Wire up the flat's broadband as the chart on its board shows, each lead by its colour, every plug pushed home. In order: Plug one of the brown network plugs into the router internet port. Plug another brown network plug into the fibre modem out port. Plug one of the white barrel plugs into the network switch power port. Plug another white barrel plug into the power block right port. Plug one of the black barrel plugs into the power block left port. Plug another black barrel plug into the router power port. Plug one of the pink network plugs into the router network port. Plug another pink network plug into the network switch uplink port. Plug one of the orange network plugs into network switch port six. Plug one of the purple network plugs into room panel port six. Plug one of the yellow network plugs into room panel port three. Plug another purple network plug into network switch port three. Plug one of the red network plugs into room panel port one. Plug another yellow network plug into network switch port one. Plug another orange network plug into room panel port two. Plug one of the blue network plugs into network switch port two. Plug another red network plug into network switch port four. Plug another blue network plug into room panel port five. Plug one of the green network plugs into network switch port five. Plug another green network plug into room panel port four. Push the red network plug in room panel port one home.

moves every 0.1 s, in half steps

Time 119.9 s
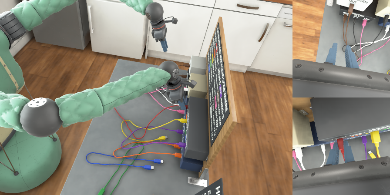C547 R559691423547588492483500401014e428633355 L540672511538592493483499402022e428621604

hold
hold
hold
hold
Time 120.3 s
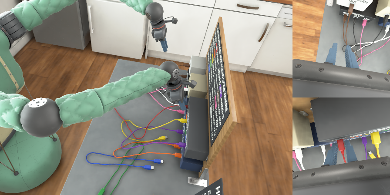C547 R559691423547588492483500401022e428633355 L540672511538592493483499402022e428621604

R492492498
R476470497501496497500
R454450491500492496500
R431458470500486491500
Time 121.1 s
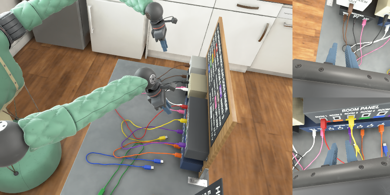C547 R538686411557582501501500400022e412627326 L540672511539592493483500402022e428621604

R412524432500476488500
R411524430502476487500
R416526434502476487500
R435540449503478489500
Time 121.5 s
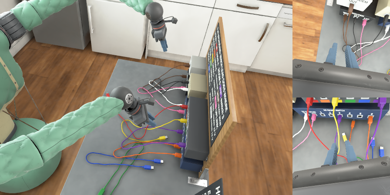C547 R523691399563577510516500401022e395633303 L540672511539592493483499402022e428622604

R461548471502482492500
R482536487502490495500
R494514497
hold
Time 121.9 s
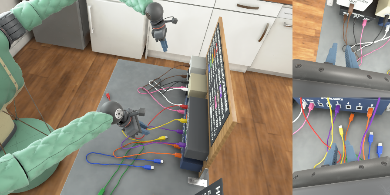C547 R516699393566573518526500403022e389639296 L540672511538592493483499402022e428622604

R497496499
hold
hold
R513512502e520506516
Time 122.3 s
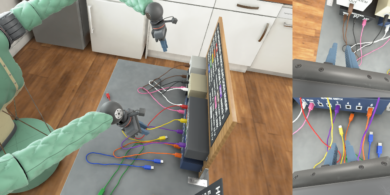C547 R515699393566573518526500403022e389639296 L540672511539592493483500402022e428622604

R529530507
R542546511500498500500
R548554512
R551554513
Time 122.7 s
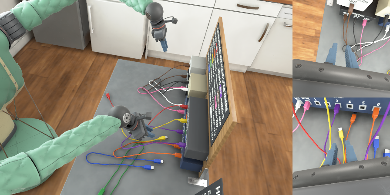C547 R524708395565573519527501404022e395642301 L540672511538592493483499402022e428622604

R548554512
R543546513
R535538510
R524524507
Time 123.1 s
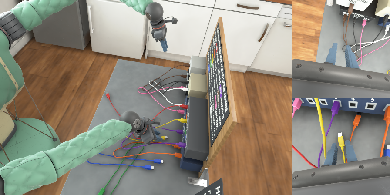C547 R533718398565573519527501404022e402648308 L540672511538592493483500402022e428622604

R515516503
R505504502
R500500500
hold
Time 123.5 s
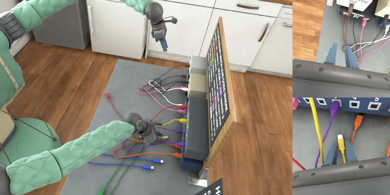C547 R535720398566573519527500404022e404650310 L540672511539592493483500402022e428622604

R497500499500500500478
hold
hold
hold
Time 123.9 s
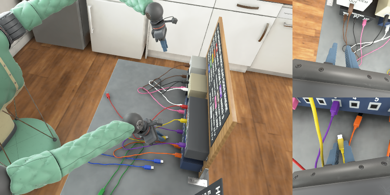C547 R536720398566573518527500404014e404650310 L540672511539592493483499402022e428622604

R497496499
R497474499
R497446499501502502500
R497414499500508500500e506462511
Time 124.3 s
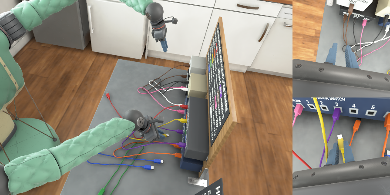C547 R536714398566573518526500403014e404648309 L540672511538592493483500402022e428622604

R497404499500514500500e509454516
R497394499500518500500e507450517
R498398501500518500500
R506406515500518500500
